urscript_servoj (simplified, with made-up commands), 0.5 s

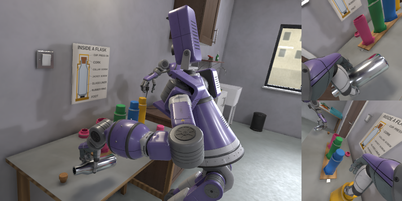R joints 93 73 -48 114 103 -75 -18, 446 -240 296, 0 0 -100, 54 84 0, 47, tips 15 16 124, 24 78 125, 6 78 125, -10 41 66. L joints 137 130 -125 125 81 -48 -22, 281 429 93, 0 0 -100, -96 28 0, 50, tips 15 -12 125, 24 -77 126, 6 -77 125, -10 -42 57. Torso joints 432. Base. Camera -240 931 571, 47 -85 -24, -85 -51 13
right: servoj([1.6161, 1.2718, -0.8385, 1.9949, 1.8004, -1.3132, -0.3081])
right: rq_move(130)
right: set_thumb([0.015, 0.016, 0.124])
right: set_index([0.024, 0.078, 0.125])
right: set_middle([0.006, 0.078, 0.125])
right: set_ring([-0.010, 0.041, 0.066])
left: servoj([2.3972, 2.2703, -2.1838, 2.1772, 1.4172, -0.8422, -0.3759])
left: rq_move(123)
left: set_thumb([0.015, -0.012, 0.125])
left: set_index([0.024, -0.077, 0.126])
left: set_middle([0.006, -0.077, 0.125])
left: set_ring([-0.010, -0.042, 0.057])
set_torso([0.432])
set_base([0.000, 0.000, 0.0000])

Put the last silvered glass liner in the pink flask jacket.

right: servoj([1.6134, 1.2723, -0.8399, 1.9949, 1.7996, -1.3108, -0.3094])
right: rq_move(131)
right: set_thumb([0.016, 0.015, 0.124])
right: set_middle([0.007, 0.077, 0.125])
left: servoj([2.3976, 2.2769, -2.1217, 2.2020, 1.4433, -0.9005, -0.3605])
left: rq_move(162)
left: set_thumb([0.016, -0.037, 0.121])
left: set_index([0.023, -0.064, 0.123])
left: set_middle([0.005, -0.064, 0.122])
set_base([0.000, 0.000, 0.0001])
